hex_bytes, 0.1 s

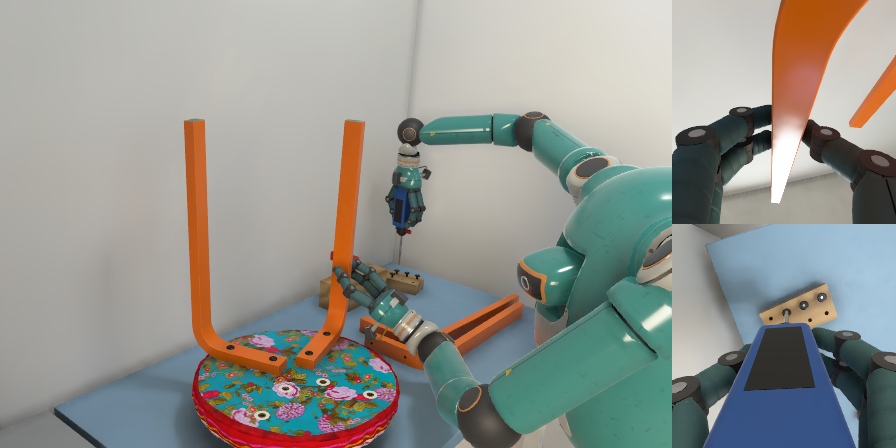R 211 477 1621, 1 100 3, 64 2 -76, 36, tips 0 -25 145, 12 27 146, -12 28 147. L 46 453 1159, -78 -50 38, -43 -2 -90, 14, tips 0 18 145, 12 -12 146, -12 -13 146. Base. Camera 663, 2 30 95, 100 -7 0

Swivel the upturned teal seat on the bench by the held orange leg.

800800800800800800D67800800800800800800800800800803807804800800800DEE80081E8018007E78038007E7802800800800
